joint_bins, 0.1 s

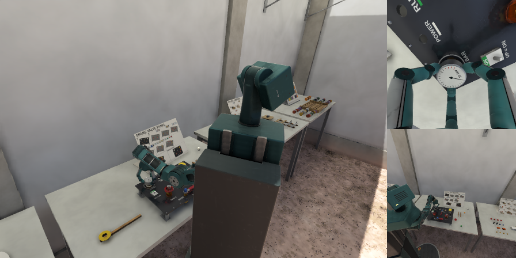R joints -77 50 55 -38 -91 -113, 268 538 98, 0 0 -100, -100 -9 0, 48, tips 0 -32 152, 28 16 152, -27 16 152. Torso joints 677. Base. Camera -569 -42 899, 85 32 -42, 36 -93 4

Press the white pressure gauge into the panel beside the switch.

128 128 127 128 129 129 57 128 128 128 128 128 128 128 128 128 128 128 128 128
